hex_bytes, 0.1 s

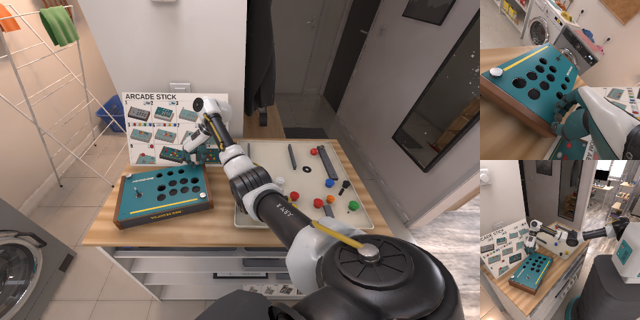R -158 536 548, 1 100 -1, -94 0 -33, 16, tips 15 31 125, 24 62 126, 6 63 126, -10 40 66, -22 39 60. Base. Head -38 42. Camera 611, 1 69 73, 100 -2 0

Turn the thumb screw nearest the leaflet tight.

8008008007FC807985FEF8088497E87F77E37F18007E57F78017FE7E78038007F4800800800800800
